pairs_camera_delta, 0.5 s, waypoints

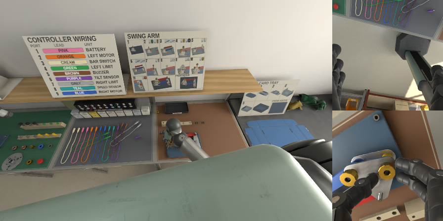R 36 207 763, 0 56 83, -94 -27 18, 26, tips 0 -23 144, 23 20 146, 0 21 146, -23 91 138. L -486 21 269, 0 56 83, 97 -19 13, 126, tips 0 76 145, 23 -74 147, 0 -74 147, -23 -74 147. Base. Head -13 56. Camera 1638, 0 -56 -83

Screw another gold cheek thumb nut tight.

R: position x=-8 y=+2 z=-1 rotation rx=+0.2 ry=-36.3 rz=-53.3 grip=+1 thumb thumb_x=+0 thumb_y=+1 thumb_z=-1 index index_x=+0 index_y=+1 index_z=+0 middle middle_x=+0 middle_y=+0 middle_z=+0 ring ring_x=+0 ring_y=+11 ring_z=-8 | L: position x=+1 y=+0 z=+0 rotation rx=+0.0 ry=-0.1 rz=+0.0 | base forward=+0 left=+0 turn_left=+0.0 | head pan=+0.1 tilt=+0.0
